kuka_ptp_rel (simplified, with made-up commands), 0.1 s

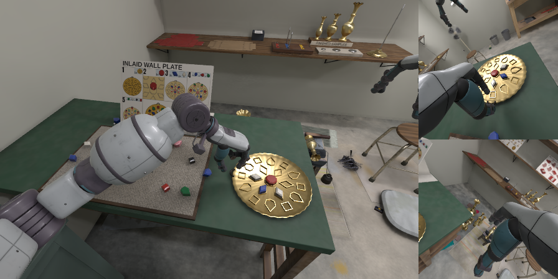R joints 55 91 -21 102 -95 63 -167, 643 -613 1140, 0 0 -100, 100 0 0, 119, tips 21 -13 152, 30 130 154, 6 130 155. L joints 78 23 -59 107 69 -73 -14, 614 -129 937, 1 -3 -100, -12 99 -3, 17, tips 21 -32 153, 23 -84 155, 9 -54 93. Torso joints 467. Base. Camera 206 -9 1433, 74 -8 -67, -11 -99 0

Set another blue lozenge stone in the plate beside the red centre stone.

L: PTP_REL {A1 -0.52, A2 1.61, A3 0.94, A4 0.66, A5 -1.64, A6 0.26, A7 2.88}
L: GRIP(16.9)
